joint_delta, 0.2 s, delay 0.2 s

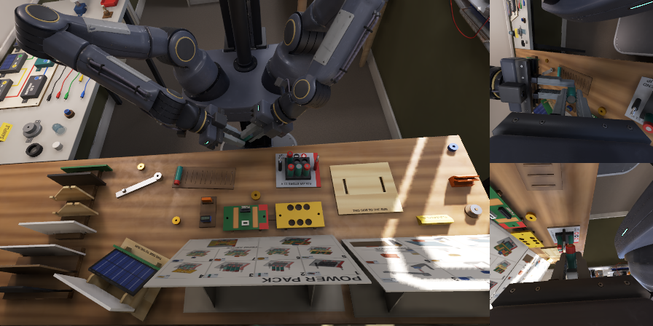R joints 38 40 59 128 -23 24 -58, 342 -11 1010, 0 71 -71, -100 0 0, 17. L joints 12 24 24 128 33 30 -19, 342 15 1026, 0 -72 -70, 0 70 -72, 17. Torso joints 575. Base. Camera 787 77 1659, -49 -10 -87, 0 99 -11

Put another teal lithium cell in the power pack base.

R504501502500501502498511 L502500501500501501498483
